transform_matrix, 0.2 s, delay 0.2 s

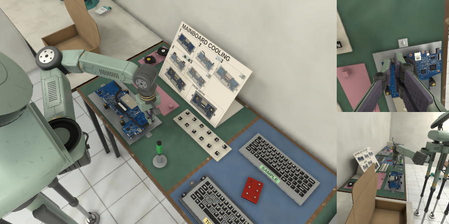R 566 30 87, 1 -1 -100, -98 20 -1, 6. Base. Camera 227 -494 974, 38 45 -81, 76 -65 0
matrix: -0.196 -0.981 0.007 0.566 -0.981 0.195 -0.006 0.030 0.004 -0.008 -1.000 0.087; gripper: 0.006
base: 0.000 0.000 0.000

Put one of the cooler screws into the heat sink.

matrix: -0.232 -0.973 -0.001 0.531 -0.973 0.232 -0.001 0.146 0.001 0.001 -1.000 0.086
